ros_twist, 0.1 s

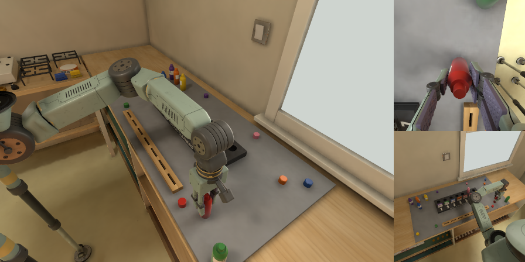R 632 -370 78, 0 0 -100, -100 0 0, 35. Base. Camera 431 -614 606, 43 64 -64, 84 -54 2

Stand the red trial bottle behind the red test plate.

twist: {linear: {x: -0.001, y: 0.001, z: 0.023}, angular: {x: 0.00, y: 0.00, z: 0.00}}
gripper: {position: 0.030}
cmd_vel: {linear: {x: 0.000, y: 0.000}, angular: {z: 0.00}}
